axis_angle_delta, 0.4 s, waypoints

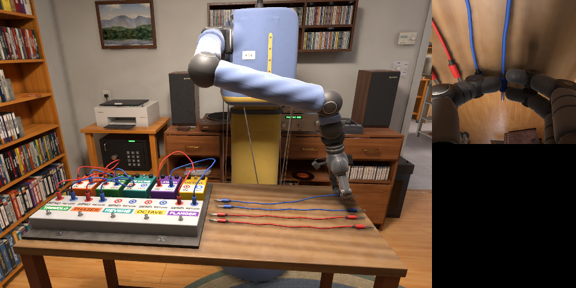R 641 308 38, 3 27 -96, -100 4 -2, 6, tips 0 -16 159, 15 12 160, -15 13 160. Base. Camera 1542 -36 537, -94 -13 -33, -13 99 -1

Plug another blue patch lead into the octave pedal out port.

position: 0.5 -4.0 10.0; rotation: 0.24 0.29 -0.93 26.6; gripper: 0.0; thumb: 0.0 1.5 -0.9; index: 0.0 -1.1 -0.6; middle: 0.0 -1.3 -0.7
base: 0.0 0.0 0.0
